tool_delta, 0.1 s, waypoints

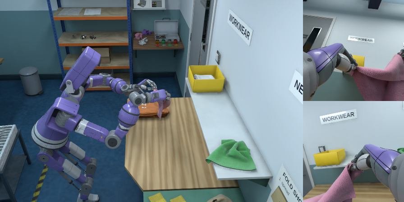R 97 898 1396, 48 56 67, 86 -47 -22, 0, tips 13 44 125, 21 52 126, 4 53 128, -13 47 121. L 25 982 1617, 84 16 -52, -41 81 -42, 0, tips 12 -45 123, 22 -51 126, 3 -53 128, -12 -47 122. Base. Camera 2141, 0 56 83, 100 -1 0

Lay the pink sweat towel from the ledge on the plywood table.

R503500500502499502500t509545474i497474486m502482490r500500500 L498503500501501498500t509462477i497525486m502519490r500500500 B500500500
